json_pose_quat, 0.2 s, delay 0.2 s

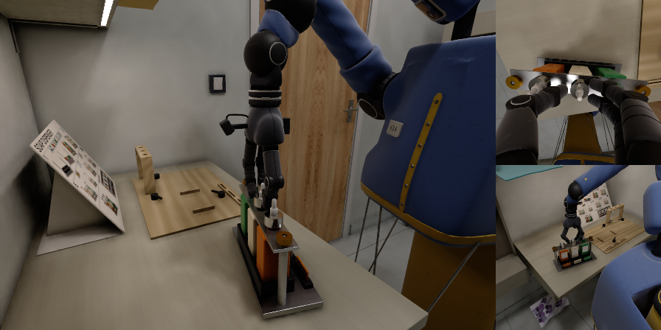R 581 129 175, 0 0 -100, 8 -100 0, 36, tips 0 -30 176, 15 29 178, -15 29 178. Base. Camera 701 615 401, -17 -93 -31, -98 18 0
{"arm": {"position": [0.581, 0.129, 0.175], "rotation": [0.002, -0.999, -0.038, -0.001], "gripper": 0.036, "thumb": [0.000, -0.030, 0.176], "index": [0.015, 0.029, 0.178], "middle": [-0.015, 0.029, 0.178]}, "base": [0.000, 0.000, 0.000]}

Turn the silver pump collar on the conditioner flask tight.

{"arm": {"position": [0.580, 0.128, 0.173], "rotation": [0.001, -0.904, -0.428, -0.003]}}
